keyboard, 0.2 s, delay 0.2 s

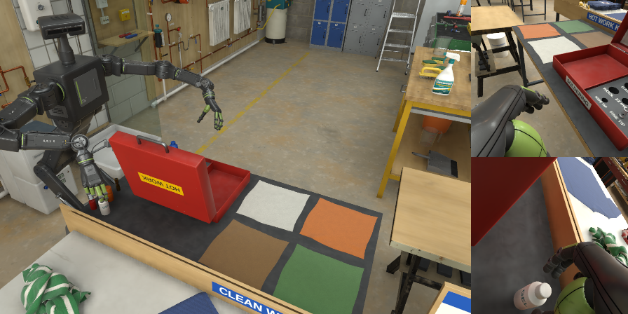R -541 900 1057, 0 100 1, 53 0 -85, 51, tips 15 14 124, 24 80 125, 6 80 125, -10 41 66, -22 40 59. L -140 847 1571, -35 79 -50, -83 -2 56, 96, tips 15 12 123, 21 -106 124, 4 -106 125, -13 -107 122, -28 -104 102. Base. Camera 996, 0 56 83, 100 -1 0

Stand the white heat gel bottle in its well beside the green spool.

R> a1 f10
